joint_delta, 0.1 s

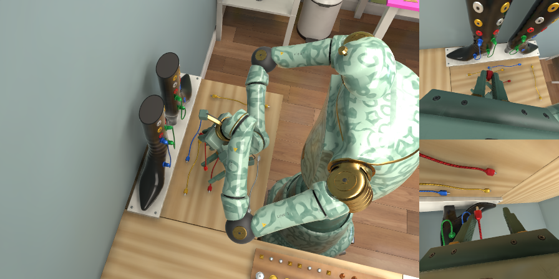R joints 78 3 -111 98 28 -72 -68, 467 135 109, 67 47 -57, -57 82 0, 60. L joints 67 28 -45 124 101 -137 98, 491 107 319, 54 -20 -82, -35 -94 0, 14. Torso joints 340. Base. Camera 348 730 1459, 9 -47 -88, -97 -22 2

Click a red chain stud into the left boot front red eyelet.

R500501500500499501500500 L500500500500500500500486
